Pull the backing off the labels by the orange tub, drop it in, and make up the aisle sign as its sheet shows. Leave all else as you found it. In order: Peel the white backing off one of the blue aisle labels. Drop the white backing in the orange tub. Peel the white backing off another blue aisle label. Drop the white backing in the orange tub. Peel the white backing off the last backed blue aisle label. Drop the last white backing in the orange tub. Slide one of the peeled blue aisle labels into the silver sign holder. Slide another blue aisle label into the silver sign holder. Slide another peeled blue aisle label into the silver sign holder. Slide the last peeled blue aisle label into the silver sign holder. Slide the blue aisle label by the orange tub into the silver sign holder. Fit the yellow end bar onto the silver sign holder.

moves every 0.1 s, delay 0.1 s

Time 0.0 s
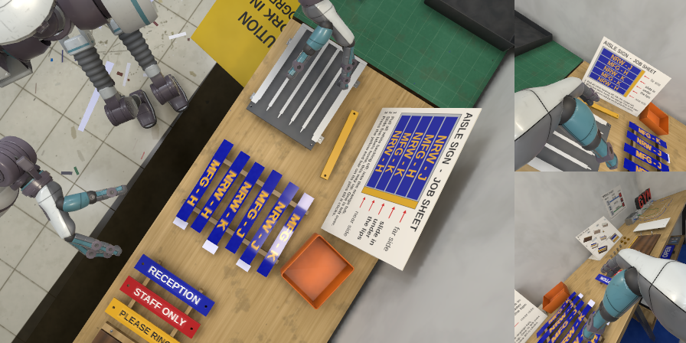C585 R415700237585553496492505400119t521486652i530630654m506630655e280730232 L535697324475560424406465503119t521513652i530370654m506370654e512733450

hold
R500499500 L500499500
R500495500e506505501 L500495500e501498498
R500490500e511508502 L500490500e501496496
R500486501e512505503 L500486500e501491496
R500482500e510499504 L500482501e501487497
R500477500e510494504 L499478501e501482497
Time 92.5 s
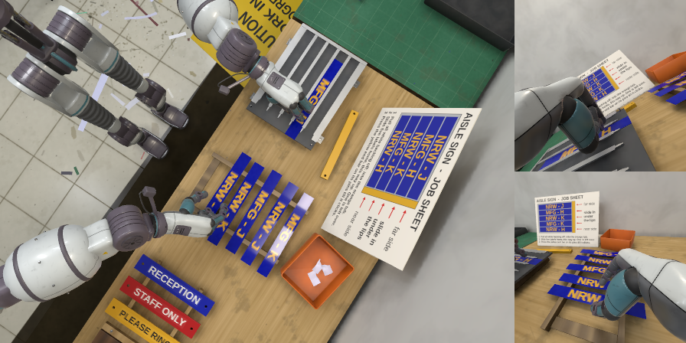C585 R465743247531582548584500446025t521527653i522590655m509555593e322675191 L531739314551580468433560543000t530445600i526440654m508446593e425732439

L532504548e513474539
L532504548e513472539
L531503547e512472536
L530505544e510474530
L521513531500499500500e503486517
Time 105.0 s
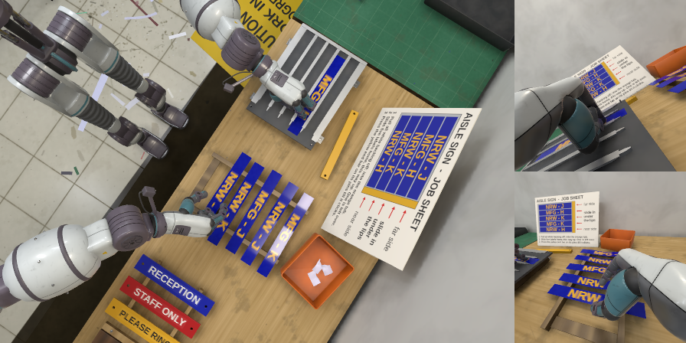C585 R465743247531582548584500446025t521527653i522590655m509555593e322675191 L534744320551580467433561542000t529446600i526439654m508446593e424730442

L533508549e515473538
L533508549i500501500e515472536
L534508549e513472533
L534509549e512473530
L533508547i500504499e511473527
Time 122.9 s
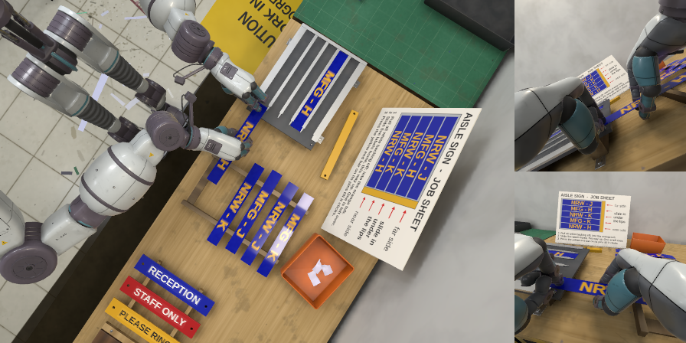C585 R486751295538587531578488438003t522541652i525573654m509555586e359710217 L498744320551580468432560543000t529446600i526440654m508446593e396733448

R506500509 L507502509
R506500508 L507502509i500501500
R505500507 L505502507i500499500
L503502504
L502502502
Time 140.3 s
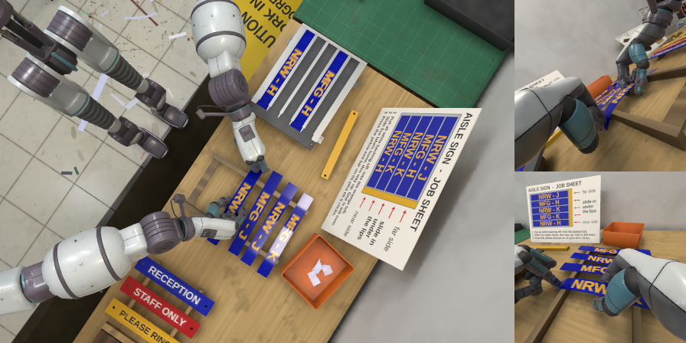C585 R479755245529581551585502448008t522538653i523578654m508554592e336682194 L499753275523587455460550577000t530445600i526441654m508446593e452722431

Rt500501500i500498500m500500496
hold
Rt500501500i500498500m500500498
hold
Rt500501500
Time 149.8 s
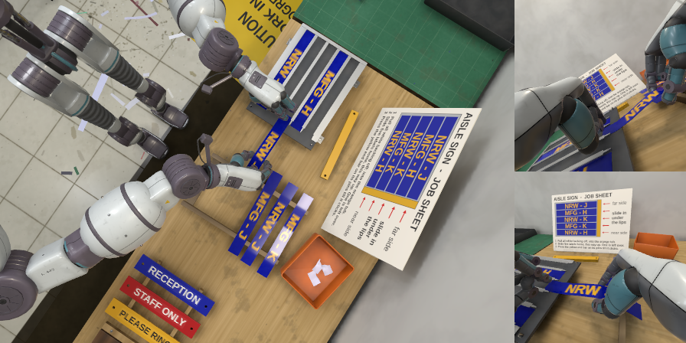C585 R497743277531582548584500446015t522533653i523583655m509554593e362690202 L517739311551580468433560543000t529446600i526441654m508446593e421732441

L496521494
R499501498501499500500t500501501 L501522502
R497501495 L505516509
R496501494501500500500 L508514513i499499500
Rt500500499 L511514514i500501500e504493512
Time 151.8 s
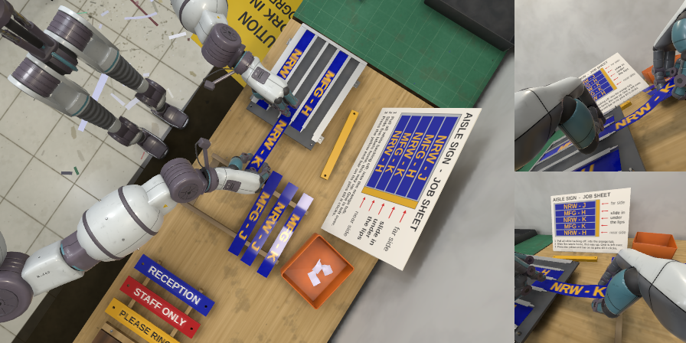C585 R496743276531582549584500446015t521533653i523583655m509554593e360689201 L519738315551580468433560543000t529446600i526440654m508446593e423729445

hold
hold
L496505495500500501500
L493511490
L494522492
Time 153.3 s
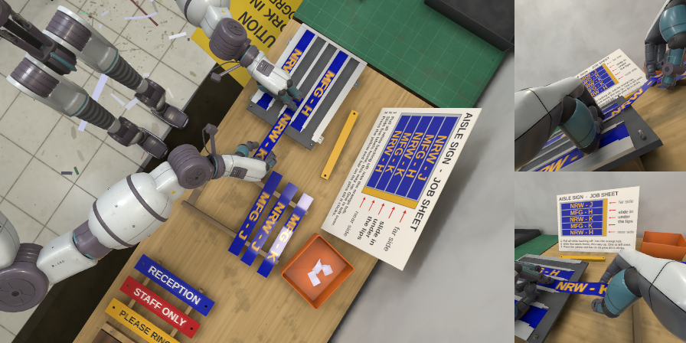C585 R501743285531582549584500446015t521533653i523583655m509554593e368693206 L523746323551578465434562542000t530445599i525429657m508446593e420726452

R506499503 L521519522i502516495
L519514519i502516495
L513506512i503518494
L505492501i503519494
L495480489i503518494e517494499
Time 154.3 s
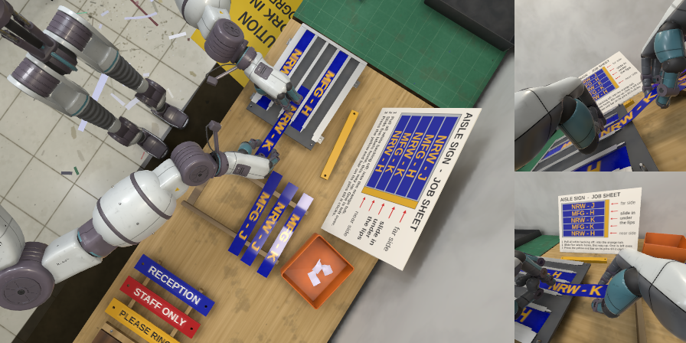C585 R502742285531582549584500446015t521533654i523583655m509554593e369693207 L519738315551580468432560543000t530446600i526442653m508446593e424728446

L498502497i500498501
hold
hold
L496507495
L494514491
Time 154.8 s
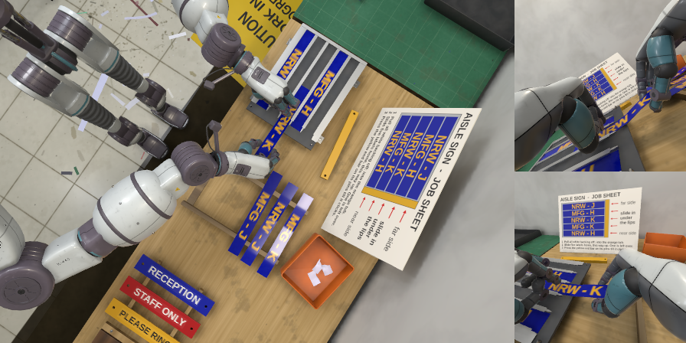C585 R503742286531582549584500446015t521533654i523583655m509554593e369693207 L519738314551580468432560543000t530445600i526439654m508446593e424729446

L496525493e490507493
L501530501
R500502500 L507526511
R500504500 L513524519
R502505500499500501500 L520524525i500505498
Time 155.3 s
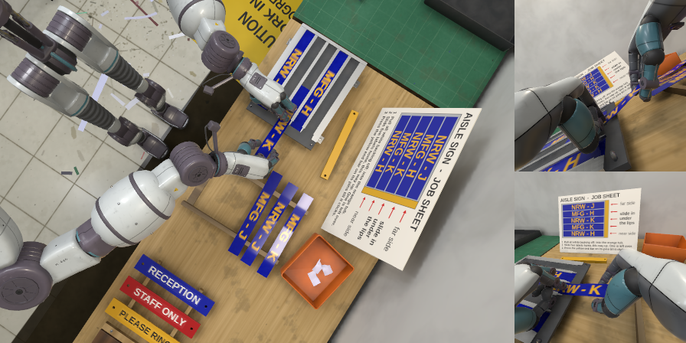C585 R501742285531582549584500446015t521533654i523583655m509554593e368693207 L518745315551579466434562542000t530445600i526433656m508446593e419730445

R504503500 L524523529i500506498
L525521529
L526521530i501512497
L526521530i501514496e510485518
L528521531i501516496
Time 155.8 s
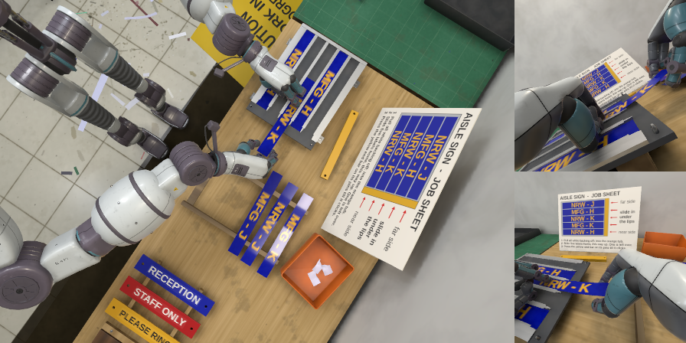C585 R501743285531582548584500446015t521533654i523583655m509554593e369694207 L525745326551578465434562542000t530444599i525429657m508446593e421725453

L527521530t500501501
L527521531i502516495
L526522531i502516495
L526523531i503517495
L525523531i503519493
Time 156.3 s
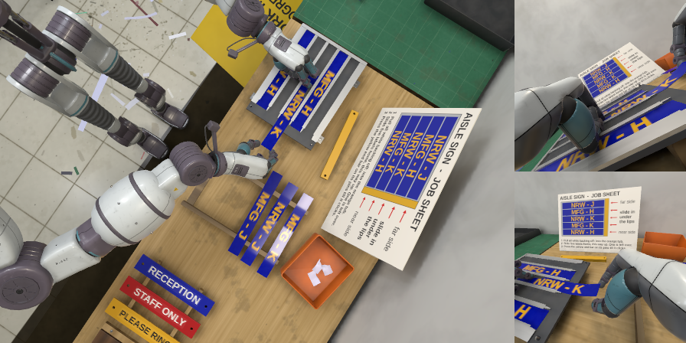C585 R501743285531582548584500446015t521533654i523583655m509554593e369694207 L535745340552578465435563542000t530445600i525433656m508446593e424717463

L525523531i503519493
L524523530i503519493
L524521530i503520493
L520510524i504521493e513481513
L513497514i504522492
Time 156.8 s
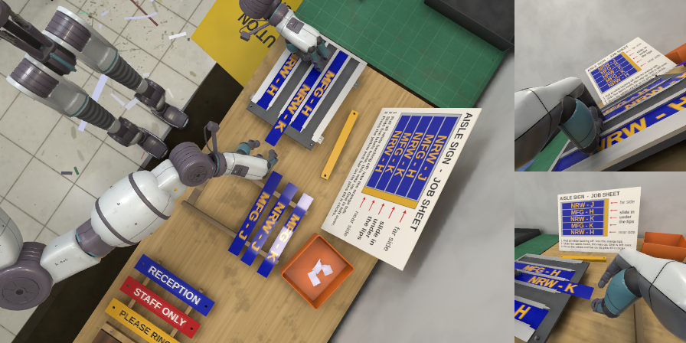C585 R501743285530582548584500446015t521533654i523583655m509554593e369694207 L544745354552578466434562542000t530445600i525436655m508446593e427708471

L499488494i504524490
L484485475t500499500
L473486459i502515493
L468492453i499500500
L466499452i499497501e497527471
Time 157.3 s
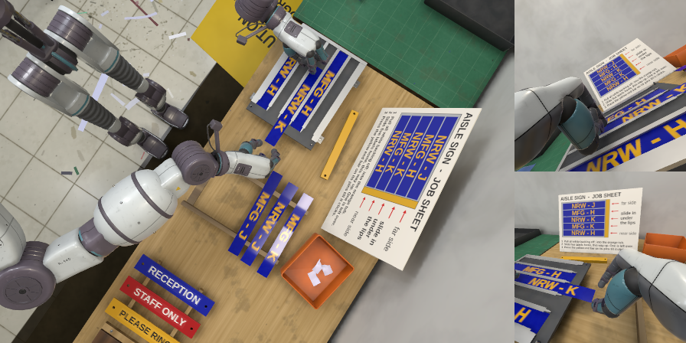C585 R502742285531582548584500447015t521533654i523583655m509554593e369693207 L536739341551580467433560543000t529448601i527446652m508446593e430711467

L468501453i499497501
L469500454i500498501
L469500455i500498501
L475500464i500498501e495520472
L482501476e498512482
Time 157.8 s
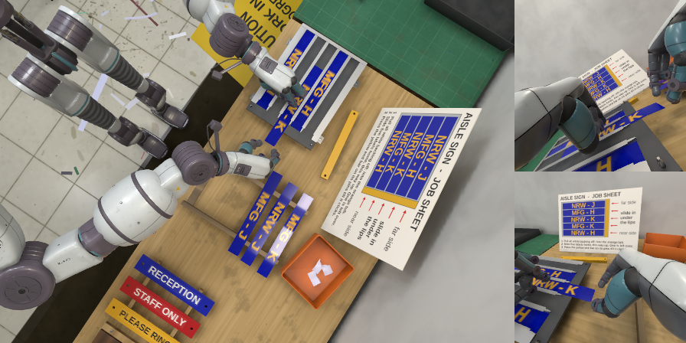C585 R503743285531582548584500447015t521533654i523583655m509554593e369693207 L521738318551580468432560543000t530446600i526440654m508446593e427725450

L492501489e499506492
hold
Li500501500
hold
L499503500i500501500
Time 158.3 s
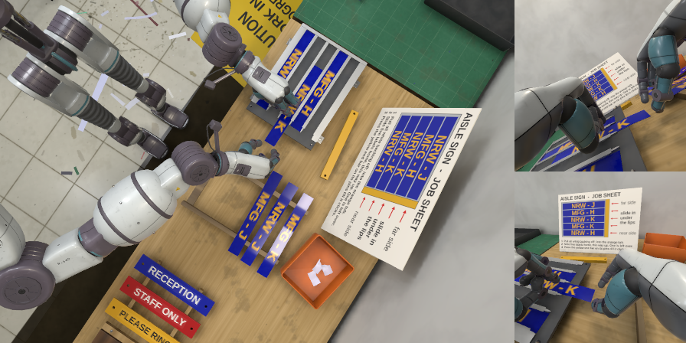C585 R503743285531582548584500446015t521533654i523583655m509554593e369693207 L520738315551580468432560543000t530446600i526440654m508446593e427727448

hold
hold
L500502501
hold
Li500501500
hold
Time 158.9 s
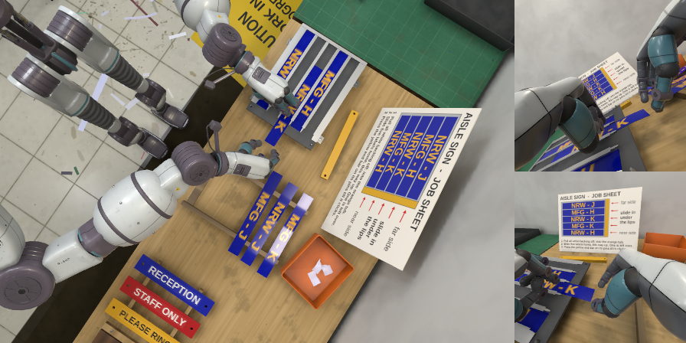C585 R503743285530582548584500447015t521533654i523583655m509554593e369693207 L519738315551580468432560543000t530445600i526440654m508446593e427727448

Li500501500
R498501497t500497500i499502500 L497504497
R494500491t500495500i499505500 L494508491
R490498485 L493516490
R487495480e483489487 L497525495
R486488476e481483484 L502528504
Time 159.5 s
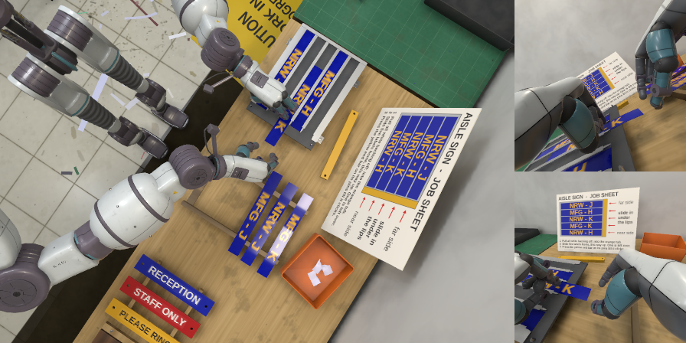C585 R500742281531582548584500446022t521529654i522588655m509554593e364691204 L518743312550580468432560543000t530445600i526441654m508446593e423730444

R486477473e480477481 L509523514
R492480465501500500500e480476481 L516525522
R502494456e482479483 L522524527i500503499
R510506449e486482486 L525522528i500506498
R512509447501499500500e489483488 L526522527503499502500i501509498
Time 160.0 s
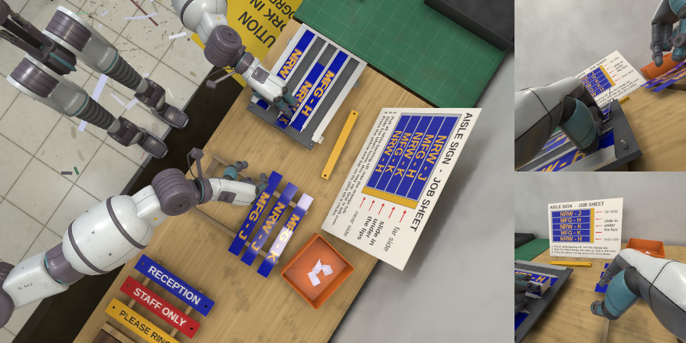C585 R495735263531582548584500446022t521528654i522588655m509554593e355680195 L521746320552578465434562542000t530445599i524429657m508446593e422726451

R512510446502499499500e491484490 L526521528i501513497
R512510446e494484491 L526521530i502514496
R512510448e498484492 L528521530t500502501i501515496
R513508449501500500500e500483493 L527521530i502515496
R511508456e502485495 L526522531i502515495
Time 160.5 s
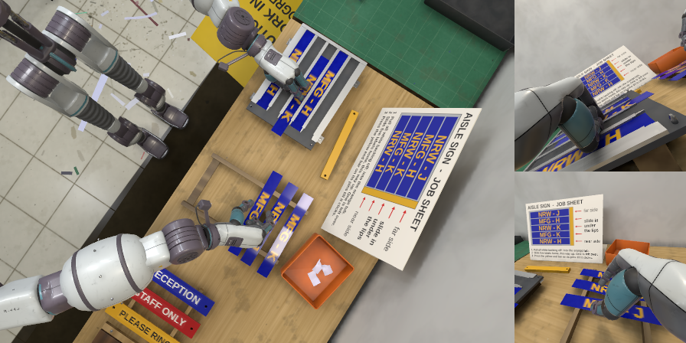C585 R499740239531580551585500447022t521528654i522588655m509554593e353674192 L528745331552578465434562543000t530445599i525430656m508446593e424720459

R509506468500501499500e502489496 L526523530i502517495
R507504482e502494497 L526523531t499500500i502518494
R505502493e500498499 L525523531i503519494
Re500499500 L524523530
L526523530i504522493
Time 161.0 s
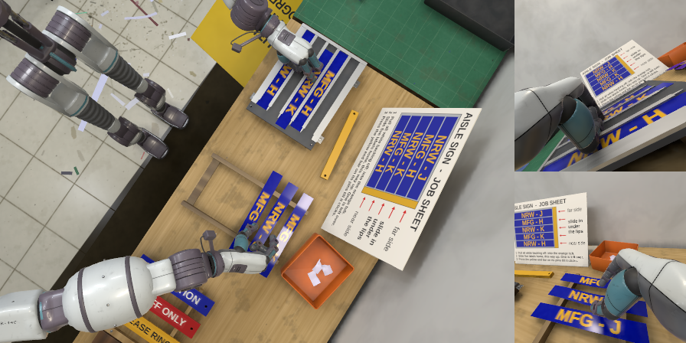C585 R501743224533579551585500447022t521528654i522588655m509554593e354669190 L538745345552578465435563543000t529445600i524432656m508446593e427711468

R504501501500500501500 L525524532i504523492
L525524532i504524491
R505499501 L523520530i503525490
L520513525i503525490
L511503514t501500500i505524490
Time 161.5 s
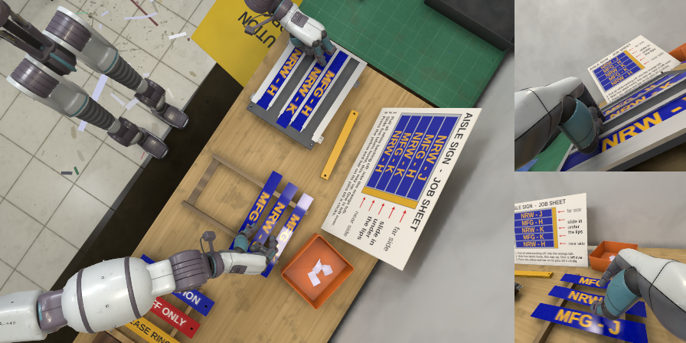C585 R501743224532580551585500447022t521528654i522588655m509554593e354669190 L547744358552578465435562543000t529445600i525438654m508446593e429703474

R504499500 L501490499e512485507
L489485481e511494500
L477487464t500498499i504518491e506509489
L468494455i499500500e499522480
L467498452t500498499i499494502e497528474
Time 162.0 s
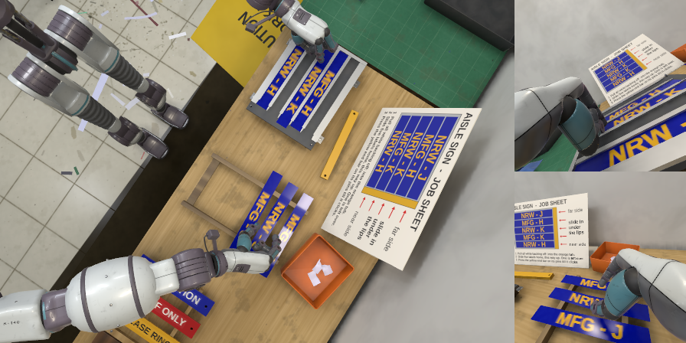C585 R503742224532580551585500447022t521528654i522588655m509554593e354668190 L542739350551580468433560543000t529449601i527449650m508446593e432704472

L468500453t500498499i499493503e496529472
L469502454t500498499i500498501e496529470
L468501454i500498501e495529468
L468500454e494529466
L472501460e494525469
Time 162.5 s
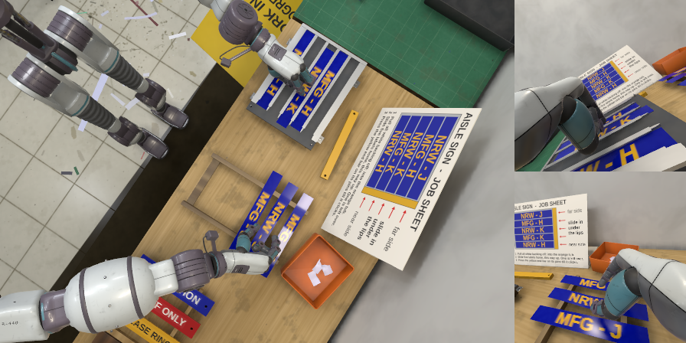C585 R503742224532580551585500447022t521528654i522588655m509554593e354668190 L527738326551580468433560543000t529446600i526441654m508446593e430720456

L479501471
L488501483
hold
L499503499
hold
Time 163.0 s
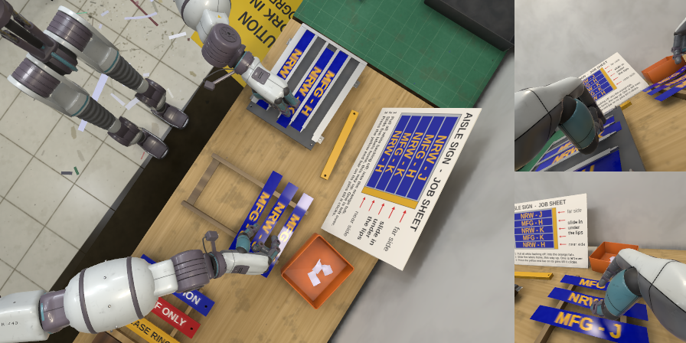C585 R502742224532580551585500447022t521528654i522588655m509554593e354668190 L519738314551580468433560543000t529446600i526440654m508446593e429725448

hold
hold
hold
R500503501 L500501501
hold
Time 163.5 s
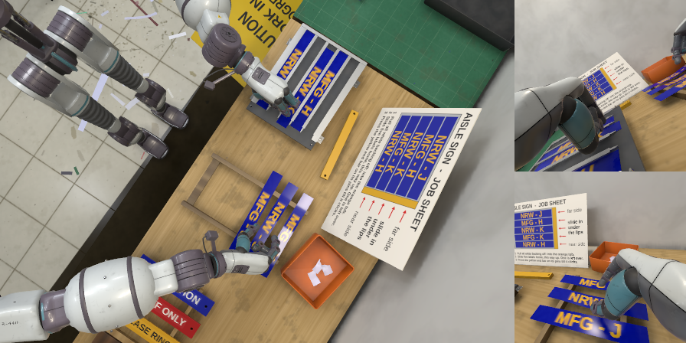C585 R502743224532580551585500447022t521528654i522588655m509554593e354668190 L519738314551580468433560543000t529446600i526440654m508446593e429725449

L500501501
hold
R499501500
L499501499
L496501495
L493502489
L488505482
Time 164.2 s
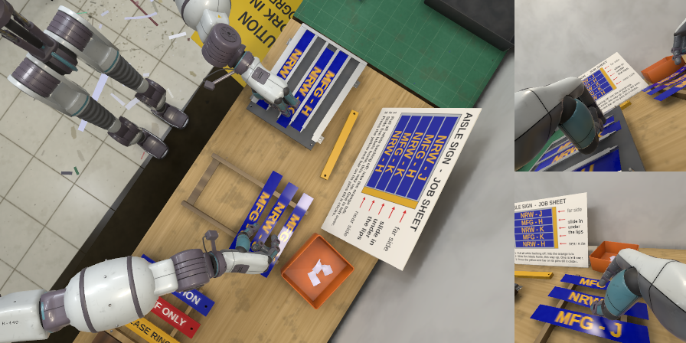C585 R502743224532580551585500447022t521528654i522588655m509554593e354668190 L518738313551580468433560543000t529446600i526440654m508446593e428726447

L486508479
L489514485e490511486
L495517494e491506494
L498516500e492503499
L500512501e494502501
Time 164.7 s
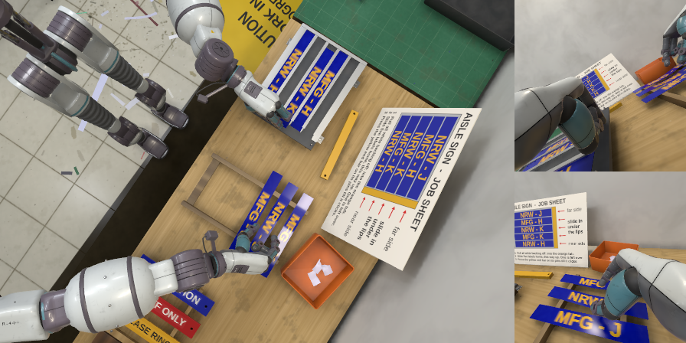C585 R502743224532580551585500447022t521528654i522588655m509554593e354668190 L514744307551580468432560543000t529446600i526440654m508446593e424731441

L503508505e498499504
L506507509500500500500e500497508
L509507511i500503499
L511505512
L509498510
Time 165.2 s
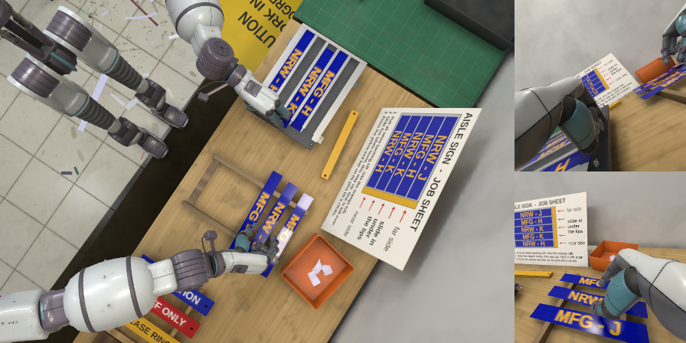C585 R502743224532580551585500447022t521528654i522588655m509554593e354669190 L515745309551579467433561543000t529446600i526436655m508446593e424730444

L505489504i500505498
L502481500i500505498
L500477498
L498485498i500499501
hold
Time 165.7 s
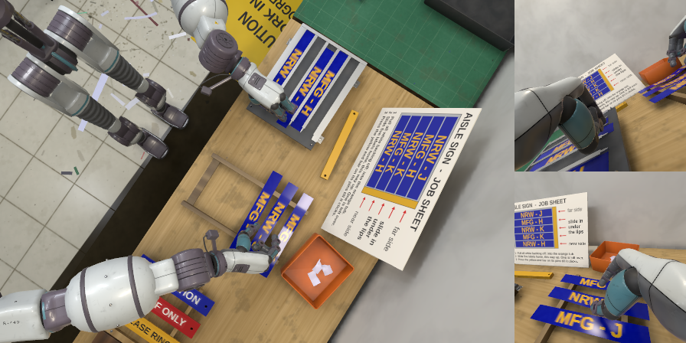C585 R502743224532580551585500447022t521528654i522588655m509554593e354669190 L517737311551580467433561543000t529446600i526442653m508446593e428728445

Li500500501
hold
hold
hold
L500500500i500499500
L500499500
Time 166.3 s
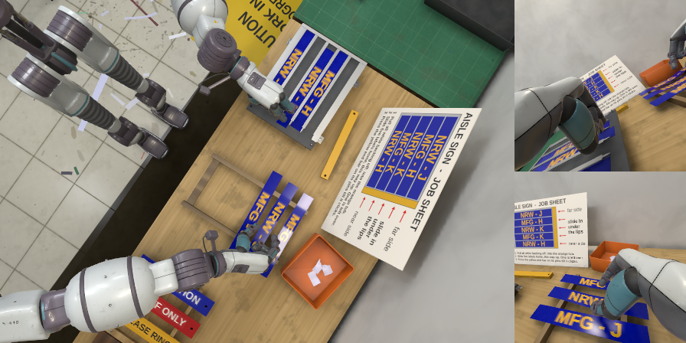C585 R502743224532580551585500447022t521528654i522588655m509554593e354669190 L517737310551580467433560543000t529446600i526441653m508446593e428728445

hold
hold
hold
L497503496
L494506492e499503494
L493511490e496506491
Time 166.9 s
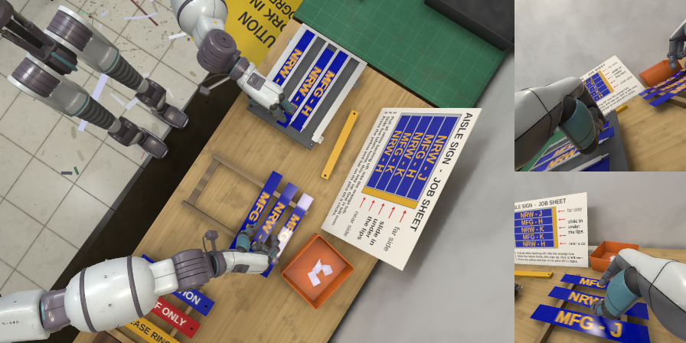C585 R502743224532580551585500447022t521528654i522588655m509554593e354669190 L515738309551580467433560543000t529447600i526441653m508446593e428728444

L494513491e493507491
L495516494e491506493
L498513498e493504497
L499512501e494502499
L499513502e493502500
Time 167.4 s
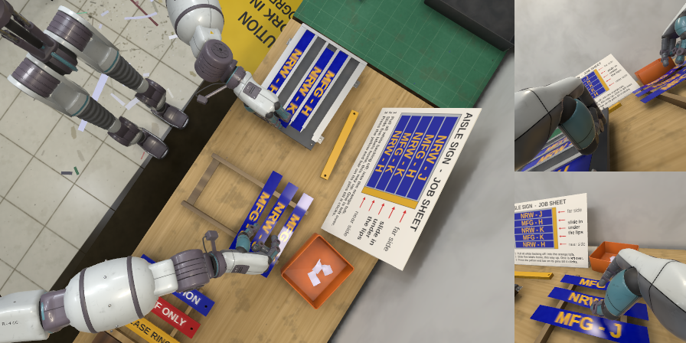C585 R502743224532580551585501447022t521528654i522588655m509554593e354669190 L514744306551580468433560543000t529447600i526441653m508446593e424731441

L500510501i499498501e494502499
L500513501e495502499
L502512502501500501500e497501501
L505511504i500503499
L509511506i501505498
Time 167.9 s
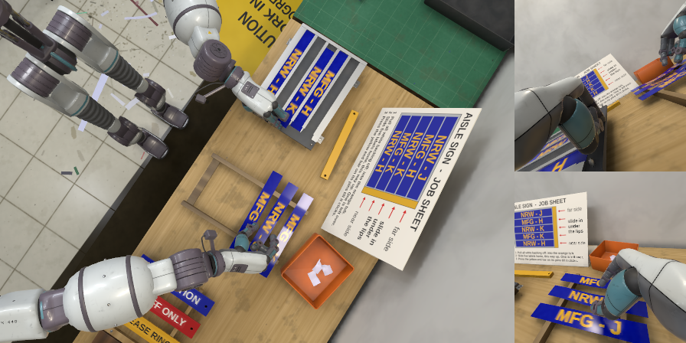C585 R502743224532580551585500447022t521528654i522588655m509554593e354669190 L513745307551579467433561543000t529446600i525436655m508446593e423731442

L510511509i501506498
L510511511
L511511512
L512511513i500506498
L509512510
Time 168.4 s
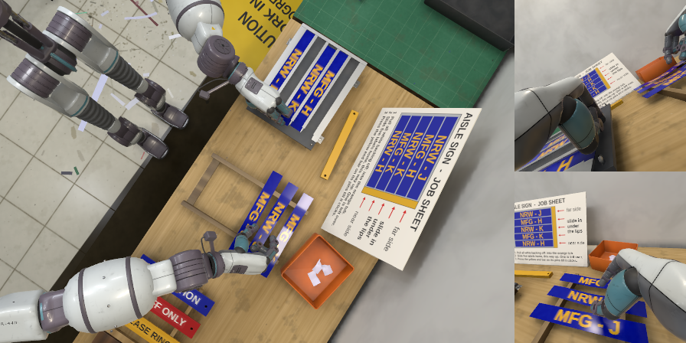C585 R501743224532580551585500447022t521528654i522588655m509554593e354669190 L515745310551579466434561543000t529446600i525437655m508446593e423729444

Li501507498
Li501508497
Li501509497
R503499501
Ri500499500 L506510504i501509497
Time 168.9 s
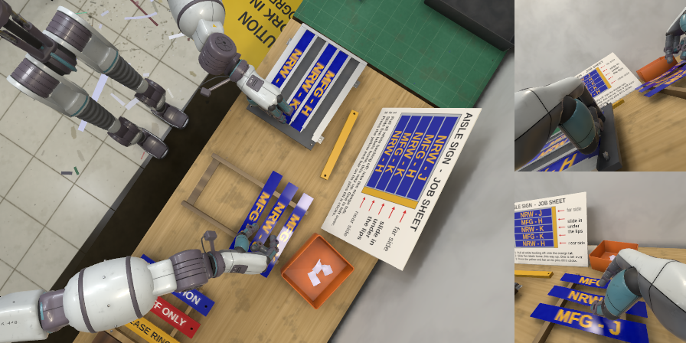C585 R502743224532580551585500447022t521528654i522588655m509554593e354669190 L516745311551579466434561543000t529446600i525435655m508446593e423729446

L505504502i502512496
L503496498
L504488486502503502500i502513495
L506482473503508502500i502510496e544486492
L512484460503514502500i500502499e560478488
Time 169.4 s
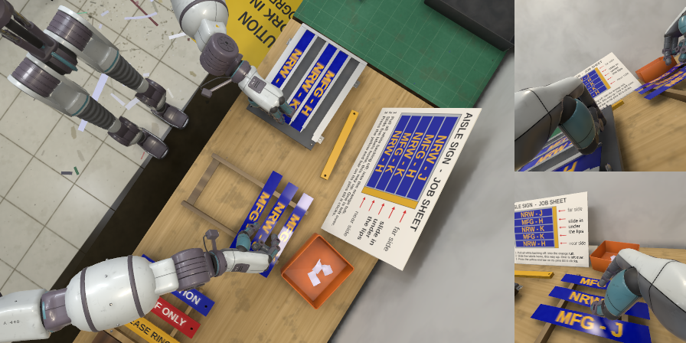C585 R502743225532580551585500447022t521528653i522587655m509554593e354669190 L517740306548581466435559547000t529446600i527447651m508446593e432727444

L515492454503517503500i500498501e566473483
L518497451504519504500i499497501
L519497452504519504500i500498501e561471474
L519496451503520504500e548478467
L515499451503519504500i500499500e537486461
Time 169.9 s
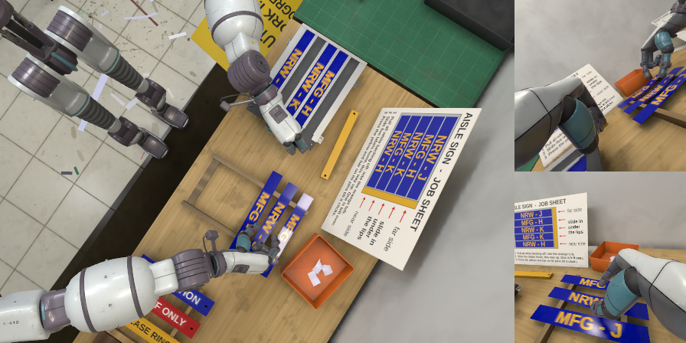C585 R503743224532580551585500447022t521528653i522587655m509554593e354668190 L526738281532585459450552569000t529446600i526442653m508446593e462715431

L506507452502515503500i499498501e524496459
R500503501 L496517455501510502500
R502507504 L490524464500505501500
R505510507501499500500 L489522476
R506515510501499501500 L492522488
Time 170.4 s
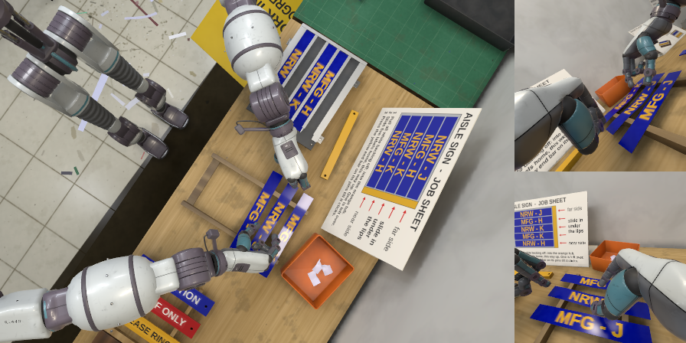C585 R503745226532579552585501447022t521528653i522587655m509554593e355670191 L525745261523587456460549577000t529446600i526441653m508446593e468716413

R506518511 L496520496
R504519508 L500518500
R502518505 L499516500
R500514501 L499509500
R499510501500500500500 L499504500
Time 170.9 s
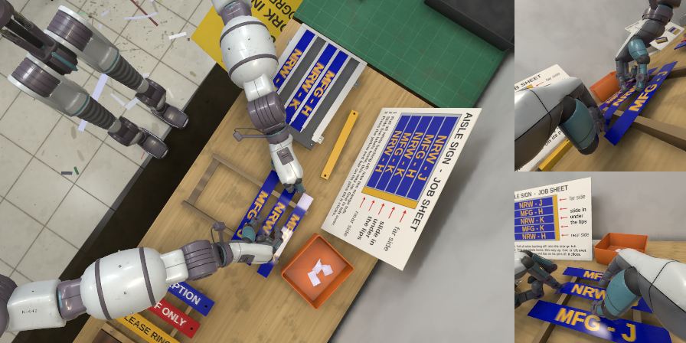C585 R505753229531580552585502448022t521528653i522587655m509554593e359675193 L524753260523587456460550577000t529446600i526441654m508446593e465719412

R498508501
R498507502
R499505501
hold
hold
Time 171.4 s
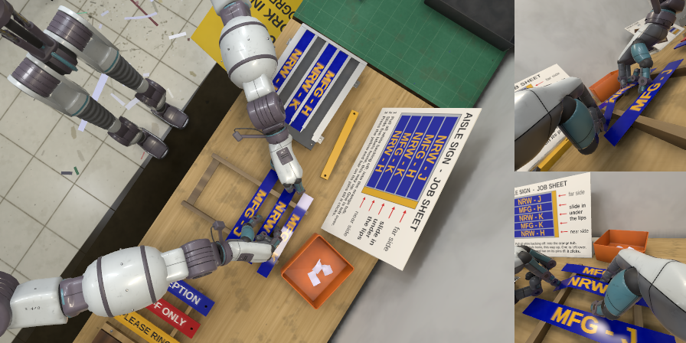C585 R504755230531580552585502448022t522528653i522587655m509554593e358676194 L524753260523587456460550577000t529446600i526440654m508446593e465719412

R500501500
R500499500t499502500i500497500
Rt500506500i501493500
hold
Rt500505500i501493500
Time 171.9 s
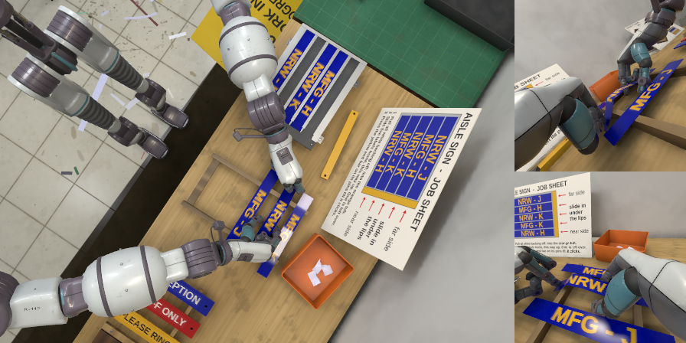C585 R504755230531580552585502448014t522533653i523582655m509554593e358676194 L524754260523587456460550577000t529446600i526440654m508446593e465720412

Rt500505500
Rt500504500
Rt500502499i500496499m500500499
Rt500502500i500499500m500501500
hold
